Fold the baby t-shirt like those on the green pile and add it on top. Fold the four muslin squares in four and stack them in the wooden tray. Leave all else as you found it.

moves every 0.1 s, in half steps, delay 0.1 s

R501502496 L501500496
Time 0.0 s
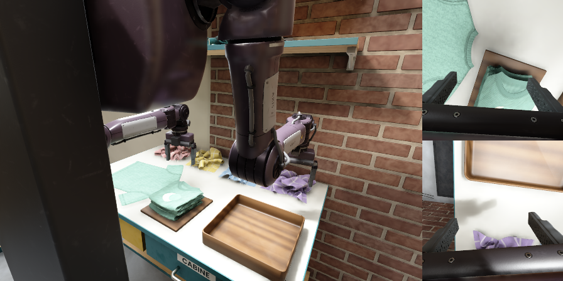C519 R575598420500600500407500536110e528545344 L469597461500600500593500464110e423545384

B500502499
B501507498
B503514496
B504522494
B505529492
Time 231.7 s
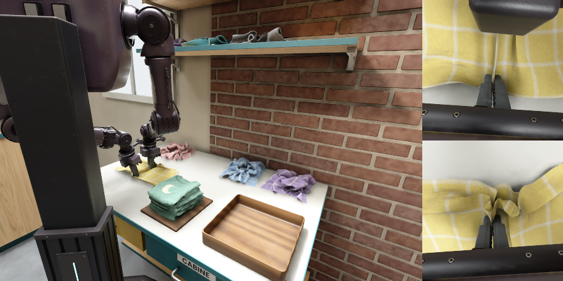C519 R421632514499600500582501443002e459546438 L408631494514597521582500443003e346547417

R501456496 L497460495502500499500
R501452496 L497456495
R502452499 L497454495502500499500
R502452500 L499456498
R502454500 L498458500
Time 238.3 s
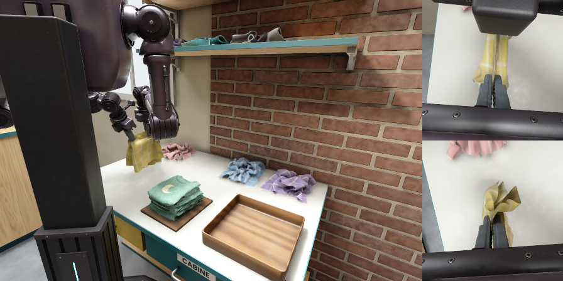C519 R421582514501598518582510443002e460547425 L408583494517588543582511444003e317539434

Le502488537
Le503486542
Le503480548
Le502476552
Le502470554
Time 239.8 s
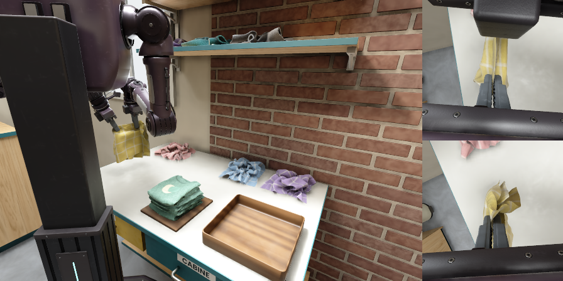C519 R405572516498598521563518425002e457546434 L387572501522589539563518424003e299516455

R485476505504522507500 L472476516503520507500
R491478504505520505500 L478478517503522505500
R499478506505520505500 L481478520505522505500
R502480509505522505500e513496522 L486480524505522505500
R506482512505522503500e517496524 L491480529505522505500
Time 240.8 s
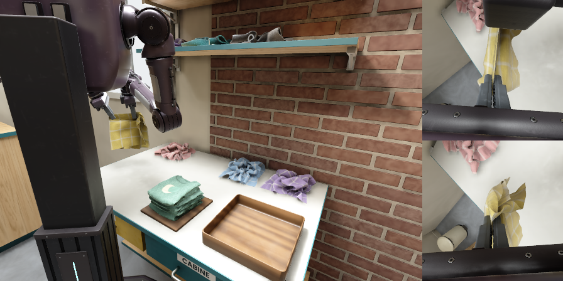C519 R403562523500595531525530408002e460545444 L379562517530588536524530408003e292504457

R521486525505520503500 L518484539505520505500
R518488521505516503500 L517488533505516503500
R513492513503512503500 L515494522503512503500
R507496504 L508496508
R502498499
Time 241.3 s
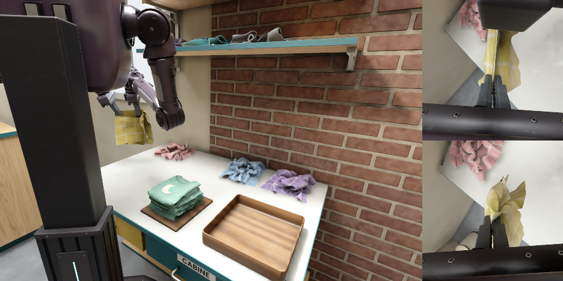C519 R407559528502594535510534407002e462544448 L383559526532588534509533406003e297503463

hold
L501498496
hold
hold
hold
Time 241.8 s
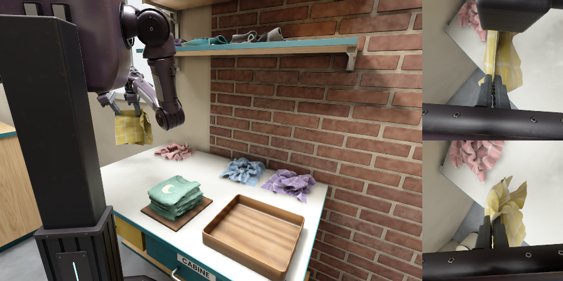C519 R407559528502594535510534407002e462543448 L383559526532588535509533406003e297503464

hold
hold
hold
hold
hold
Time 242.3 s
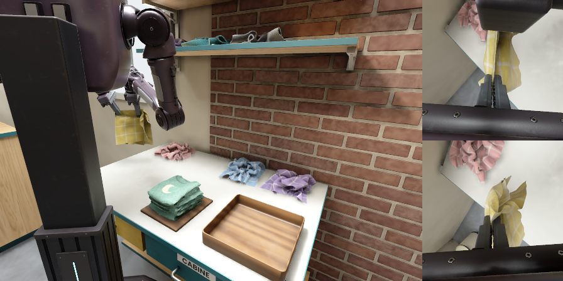C519 R407559528502594535510534407002e462543448 L383559526532588535509533406003e297503464

hold
hold
hold
hold
hold
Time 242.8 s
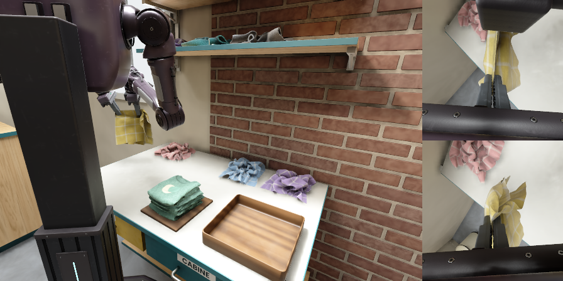C519 R407559528502594535510534407002e462543448 L383559526532588535509533406003e297503464

hold
hold
hold
hold
hold
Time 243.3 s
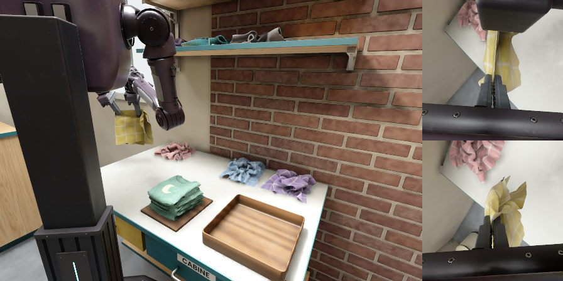C519 R407559528502594535510534407002e462543448 L383559526532588535509533406003e297503464

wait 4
B499498497
B495492492
B490484484
B486476477
B482469470
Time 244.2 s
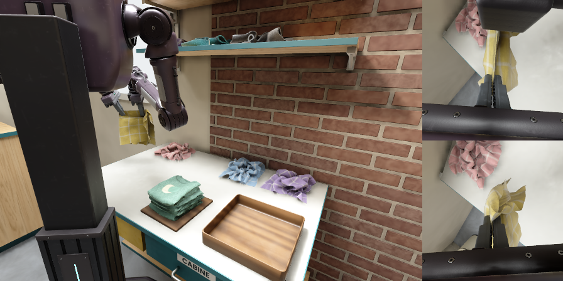C519 R415559526504594534507534406002e467544445 L391559524534588533506533406003e302503465

B478462464
B475457458
B472453453
B468450449
B466447447
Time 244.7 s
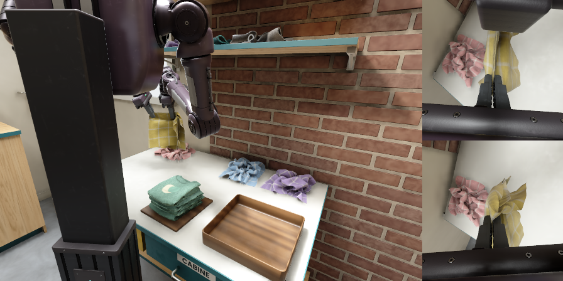C519 R459559510509594533492534406002e495544423 L435559512538588528491533406003e335503468

L501496494502500500500 B465444444
B464442442
B464440444
L511496478 B464441446
B465444444
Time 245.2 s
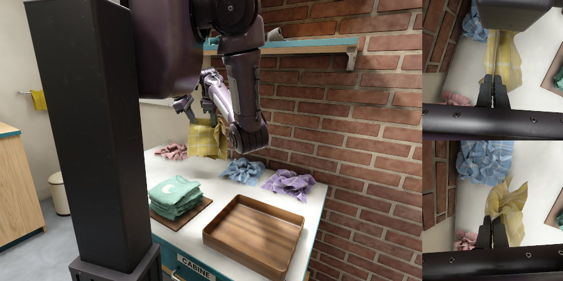C519 R511559480516594530472533410002e530544383 L488560488544588518472533410003e383503463

B464446442
B467450448
B473455454
B478461460
B481467467
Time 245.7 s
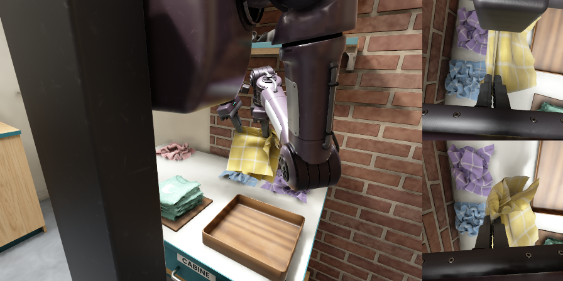C519 R559559435522594527453534418002e554544334 L538559447546588510452534419003e437504447

B484473473
B487480479
B491487486
B496493494
hold
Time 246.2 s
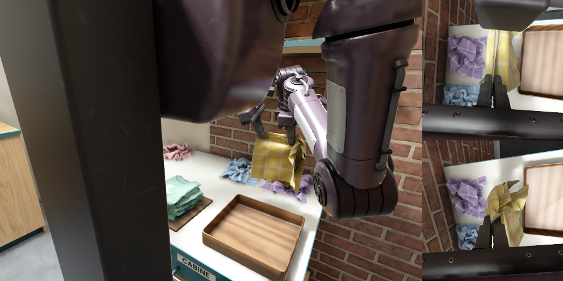C519 R569558417524594526448535422002e559544318 L549558431547588507447535422003e450504439

hold
hold
hold
hold
hold
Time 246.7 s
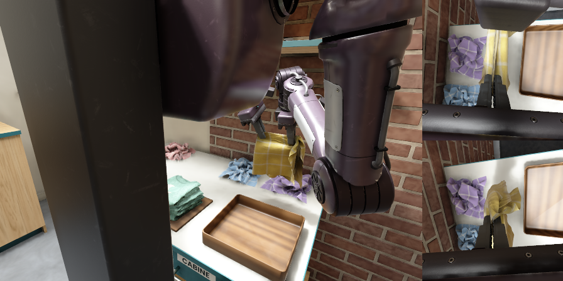C519 R569559419524594525448534422002e559545318 L549558433547588506447534422003e450504439

hold
hold
hold
R503502495500500498500 L501498496502500500500
hold
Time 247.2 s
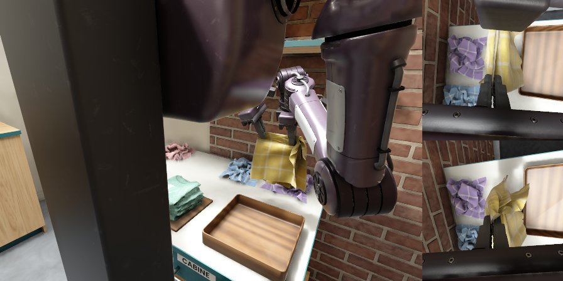C519 R570559419525593525448535422002e560544317 L549558432547588507447535422003e451503439

hold
hold
R503502497500500502500
hold
R500502498
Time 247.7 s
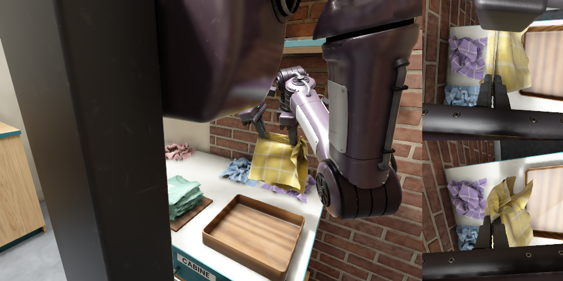C519 R570558418525593525448535422002e560544317 L550558432547588507447535423003e451503439

hold
hold
hold
hold
hold
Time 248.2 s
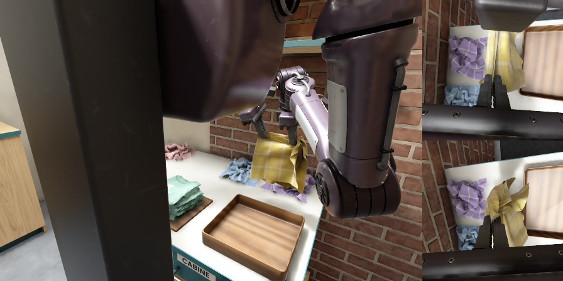C519 R570558418525593525448535422002e560544317 L549558432547588507447535423003e451503439

hold
hold
hold
hold
hold
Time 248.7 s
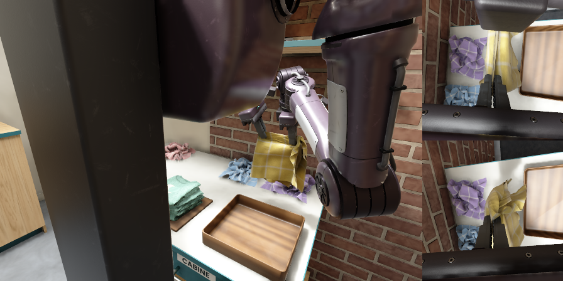C519 R570558418525593525448535422002e560544317 L549558432547588507447535423003e451503439

hold
hold
hold
hold
hold
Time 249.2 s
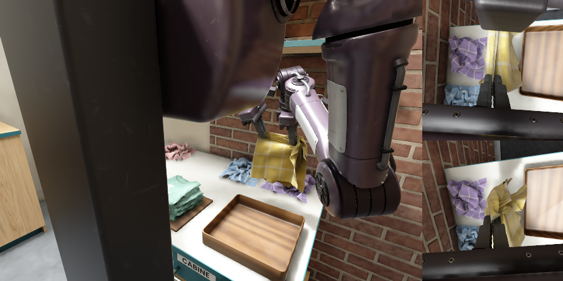C519 R570558418525593525448535422002e560544317 L549558432547588507447535423003e451503439

hold
hold
hold
hold
hold
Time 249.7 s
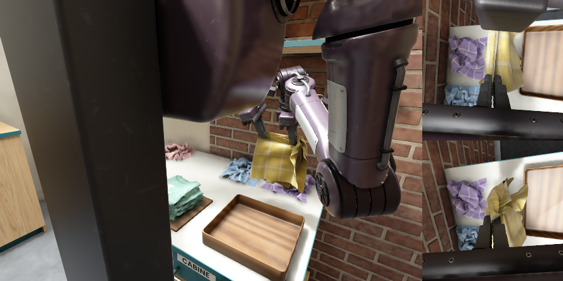C519 R570558418525593525448535422002e560544317 L549558432547588507447535423003e451503439

hold
hold
hold
hold
hold
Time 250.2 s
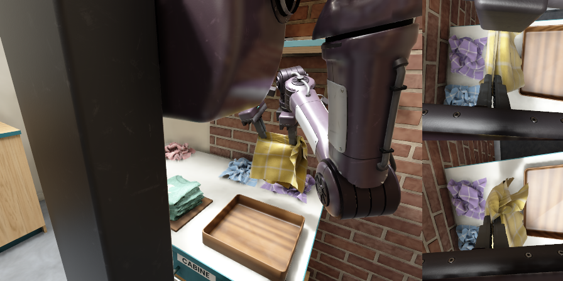C519 R570558418525593525448535422002e560544317 L549558432547588507447535423003e451503439

hold
hold
R507512504 L507512506
R513522513 L515524516
R520534521500502502500 L520536521498500500500
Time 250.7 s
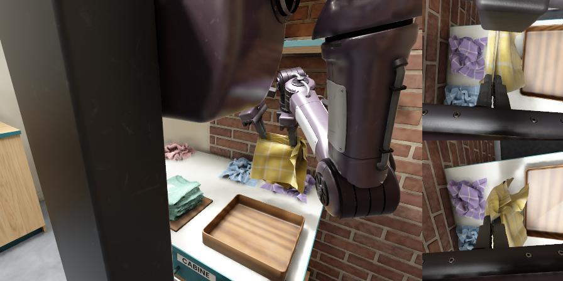C519 R571561420525593525448535422002e560544318 L551560434547588507447535423003e451504439

R523542526 L523544524
R519546523 L519548523
R516548518 L516550518
R512552511502500500500 L514554511
R509556506504500499500 L511556507502500499500
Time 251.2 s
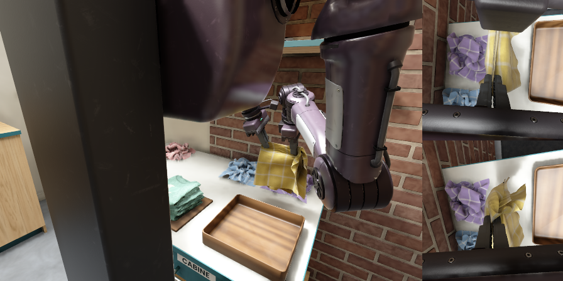C519 R576573426525594525447535422002e560544320 L556573440548588507447535423003e453508437

R507558504504500499500 L509558504505500497500
R508556502504500499500 L508558502505500497500
R501548496504500499500 L501548496505500497500
R493536486504500499500 L493536486505500497500
R482524471505500497500 L482526471505500497500
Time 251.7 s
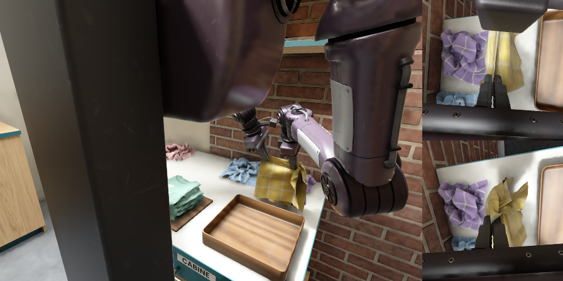C519 R577586426527592528448538424002e562544317 L557585440550586510448539424003e453513434

R471520456505500497500 L472524454505500497500
R465520447505500497500 L467520447505500497500
R466520445506500499500 L467520445505500497500e427494495
R471522448504500499500 L469522450505500497500e431490496
R472524454504500499500 L472522454505500497500
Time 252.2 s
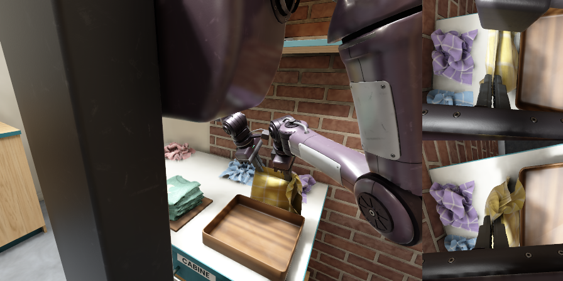C519 R568591414530590533449544426002e569542304 L548590428553584514449544426003e443516431

R475524459504500499500 L473522457
R475524457504500499500 L473524457502500499500
R475522457503500497500 L475524457505500497500
R475524457503500497500 L473524457505500497500
R475526457504500499500 L473526457505500497500
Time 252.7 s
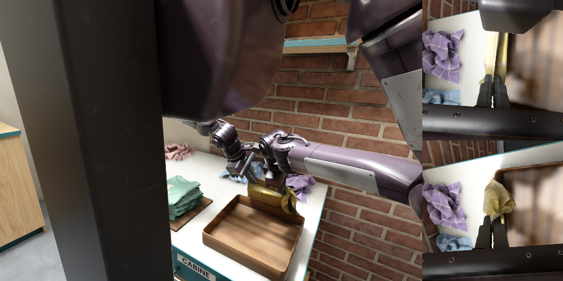C519 R559597402533587537451549428002e583535297 L539597415555582517450548428003e435519427

R477528458504500499500 L475526457505500497500
R476530460 L475528459
R476532460e504506554 L476530462
R476534462e496510554 L476532462502500499500
R476534462500500500500e492510560 L474536461
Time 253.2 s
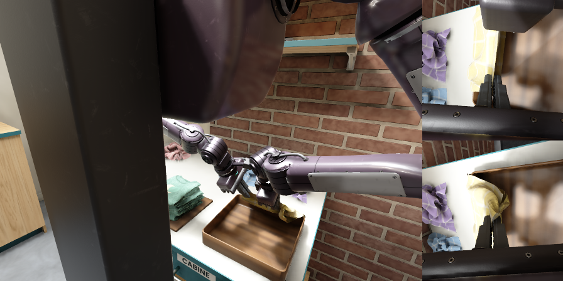C519 R552604392533586538452551429002e589531299 L533603406556581519451550429003e431521424

R476536464e488514561 L474536463
R476538464502500500500e482518560 L474538463
R477538466e475522556 L475538466
R475538467 L475538466
R472542469498500501500 L472538469
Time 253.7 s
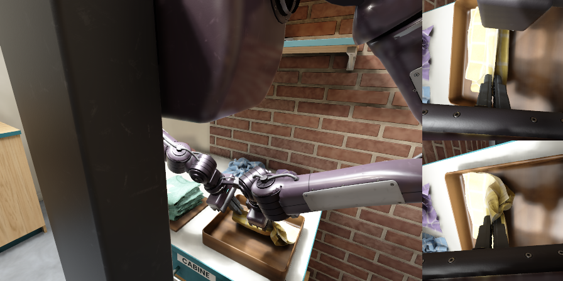C519 R545613382534586539452552429002e589531303 L525613396556580519451551429003e430525420

R471544473495500503500 L469542472498500501500
R471544475495500503500 L469544474495500503500
R472542477495500503500 L470544477495500505500e472486504
R476538480495500505500 L476536480495500505500
R485530486 L483528486495500503500
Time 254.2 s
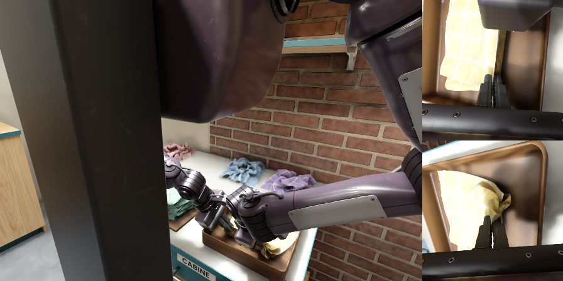C519 R536625375531588536450547427002e582536303 L516624389554583516450547427003e429528416

R494518490498500501500 L492518490
hold
R502504499 L500502498
hold
hold
hold
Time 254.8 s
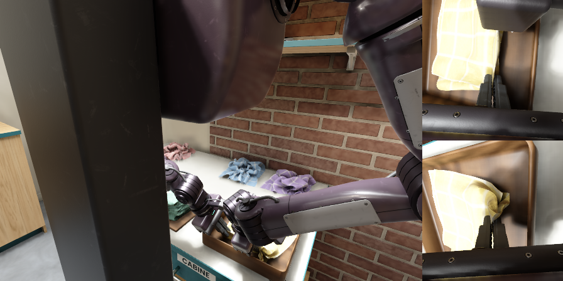C519 R535626374531589535450546426002e581537303 L515626388554583515450546426003e429529415

R503506497 L502504499
R505508495 L503508497
hold
L502504499
hold
hold
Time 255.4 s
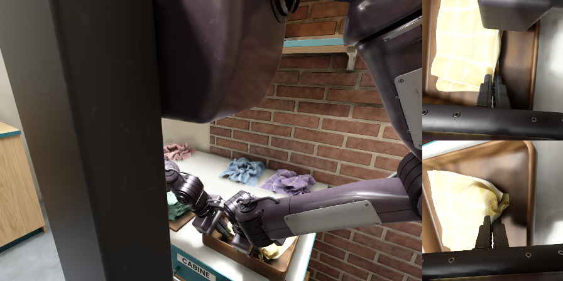C519 R535627374530589535450546426002e581537303 L515627388554583515450546426003e429529415

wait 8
R502504499500500500511 L501504496502500500511
hold
hold
L500502498
hold
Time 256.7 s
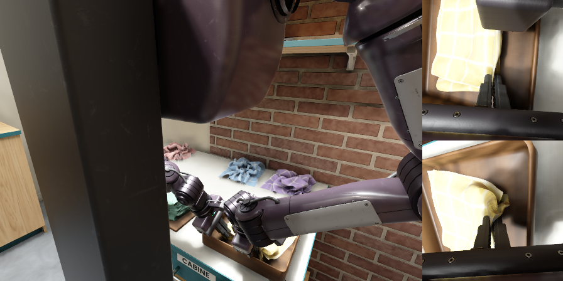C519 R535627374531589535450546426013e581537303 L515627388554583516450546427003e429529415

R502504499
hold
hold
hold
hold
R500504498500502502500 L500504498498500501500
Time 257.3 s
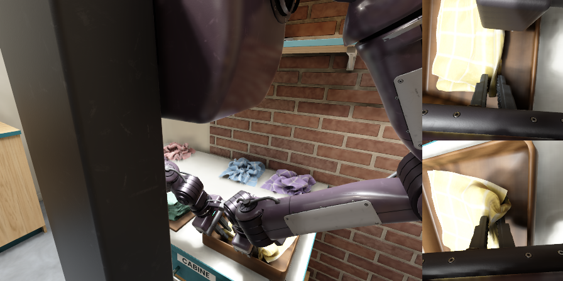C519 R535627374531589535450546426013e581537303 L515627388554583516450546427014e429529415

R500502500497502503500 L499504498497502503500
R499500498495500505505 L499502496495502505504
R497500493492500506500 L498500491492500506500
R496500489490500506507 L496498491490500506507
R496498489490500506500 L494498488490500506500
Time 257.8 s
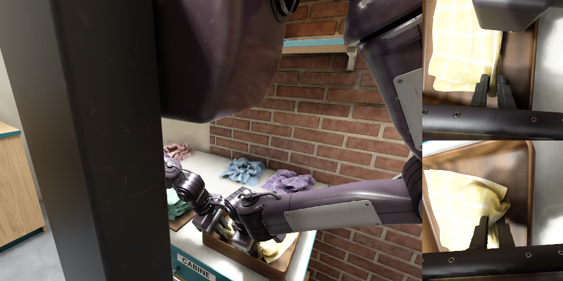C519 R534626374528591531448541425013e580537300 L514626387551585511448541425014e429528416

R496498489490500506500 L494496488490500506500
R496496489492500508500 L495494487490500506500
R496492489492500508500 L496492489492500506500
R496488491490500506500 L498488491492500506500
R499482494491500504503 L497482493492500506503
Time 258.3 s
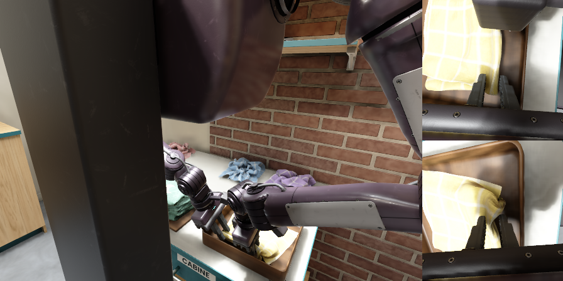C519 R533624371522595522446531422020e578537293 L513624385546589504446531422021e427526418

R499476494493500504500 L499476494492500506500
R501476494495502505500 L499474494493500504500
R501478494495502505500 L501476496495500503500
R501486496 L501484496497500503500
R500496498500500502500
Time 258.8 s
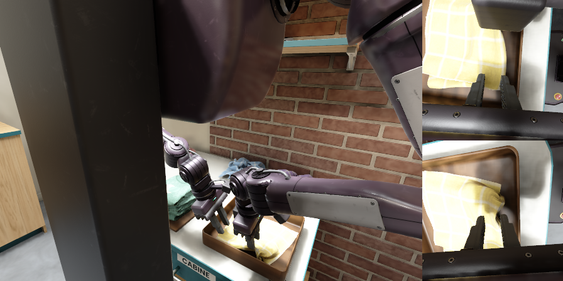C519 R532617370518597516445523420023e575537287 L512617384542591498445524420024e425523420

hold
hold
hold
hold
hold
R515484499499500506503 L503486505500500508503
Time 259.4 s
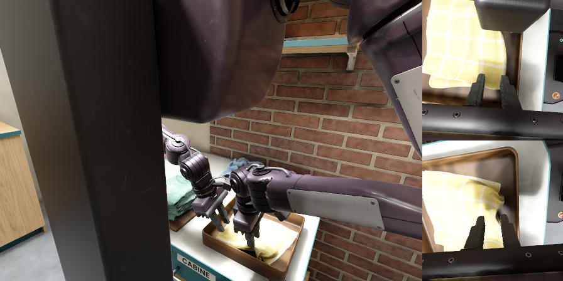C519 R532616370517597515445523420023e574537287 L512616384541591497445523420024e425523420

R530464503500500510507 L507466514503498515507
R539452507499500514500 L513452524503496521500e498474524
R546446515498498518511 L516446530504496526510e518478529
R552442524500498518500 L519444541504496528500e543478535
R558442532498500518500 L522446548503496530504e561474539
